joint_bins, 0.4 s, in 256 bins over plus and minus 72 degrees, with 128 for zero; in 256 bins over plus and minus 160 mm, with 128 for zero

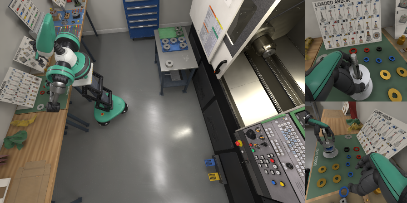R joints 54 48 -50 55 110 -86 -48, 488 -301 194, -42 28 -86, 58 82 -1, 29, tips 15 17 124, 15 77 125, 6 44 74, -10 41 66, -21 39 60. L joints 40 40 -79 118 6 -62 107, 395 -15 124, 8 -49 -87, -99 -17 0, 37, tips 16 -13 124, 15 -85 126, 6 -45 62, -10 -42 56, -22 -42 51. Torso joints 428. Base. Camera -684 943 1361, -4 -43 -90, -99 13 -2

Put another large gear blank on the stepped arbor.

128 128 128 127 128 128 128 76 128 128 128 128 128 128 128 128 128 128 128 128 128 128 128 126 127 128 125 126 130 129 59 128 128 128 128 128 128 128 128 128 128 128 128 128 128 128 128 128 128 128
